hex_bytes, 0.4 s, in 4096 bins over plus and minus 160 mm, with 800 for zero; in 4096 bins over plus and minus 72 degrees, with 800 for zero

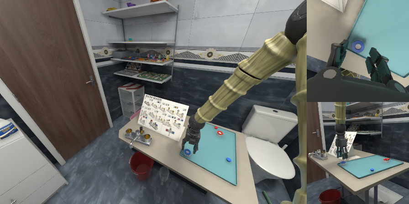R 241 621 439, -1 100 1, 93 1 -36, 60. Base. Camera 703, 0 51 86, 100 0 0

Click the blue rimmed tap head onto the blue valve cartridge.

7FB8028217FC80280E75C800800800
